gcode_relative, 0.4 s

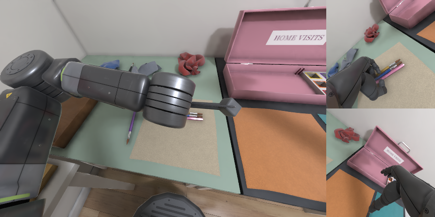R 504 -332 973, 0 0 -100, 100 0 0, 96, tips 15 -12 123, 21 106 124, 4 106 125, -13 107 122, -28 104 102. L 477 26 793, 0 0 -100, -100 -3 0, 9, tips 18 -29 106, 18 -64 108, 6 -43 74, -10 -40 66, -21 -39 59. Base. Head 12 32. Camera 262 16 1115, 59 17 -79, 19 -98 -7

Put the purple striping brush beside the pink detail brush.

T2 G91 G1 X-3.1 Y19.2 Z25.0 A0.1 B0.1 C-10.5 S9.8
